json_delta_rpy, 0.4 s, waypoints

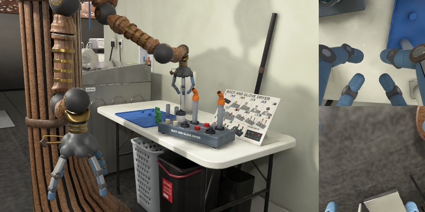R 301 -600 92, 0 0 -100, 42 91 0, 195, tips 0 -110 179, 109 0 179, 0 109 179, -109 0 179. L 532 539 242, 5 5 -100, -100 -8 -5, 44, tips 0 32 179, 32 0 178, 0 -31 178, -32 0 179. Base. Camera 720 -1440 547, -17 96 -20, 98 18 2

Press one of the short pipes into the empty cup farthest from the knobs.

{"right": {"position": {"x": -0.1, "y": 0.5, "z": 0.3}}, "left": {"position": {"x": -56.9, "y": 118.9, "z": -94.5}, "rotation": {"roll": 1.8, "pitch": -1.5, "yaw": -4.5}, "grip": 0.23, "thumb": {"thumb_x": 0.0, "thumb_y": 0.1, "thumb_z": 0.0}, "index": {"index_x": 0.7, "index_y": 0.0, "index_z": 0.1}, "middle": {"middle_x": 0.0, "middle_y": -0.4, "middle_z": 0.2}, "ring": {"ring_x": -0.1, "ring_y": 0.0, "ring_z": -0.2}}, "base": {"forward": 0.1, "left": 0.1, "turn_left": 0.0}}
